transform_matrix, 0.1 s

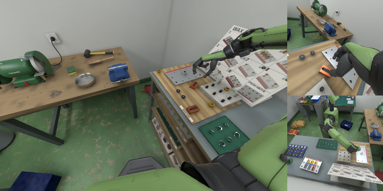R 520 -402 102, -11 15 -98, 75 66 2, 40, tips 15 19 125, 24 74 125, 7 74 125, -10 40 66. Base. Camera 126 -12 444, 63 -10 -77, -15 -99 0
matrix: -0.655 0.748 -0.106 0.520 0.734 0.663 0.148 -0.402 0.181 0.019 -0.983 0.102; gripper: 0.040; thumb: 0.015 0.019 0.125; index: 0.024 0.074 0.125; middle: 0.007 0.074 0.125; ring: -0.010 0.040 0.066
base: 0.000 0.000 0.000

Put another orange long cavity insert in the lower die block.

matrix: -0.655 0.749 -0.105 0.519 0.734 0.663 0.148 -0.401 0.180 0.019 -0.983 0.097; gripper: 0.037; thumb: 0.015 0.022 0.124; index: 0.024 0.074 0.126; middle: 0.007 0.072 0.125; ring: -0.010 0.041 0.065
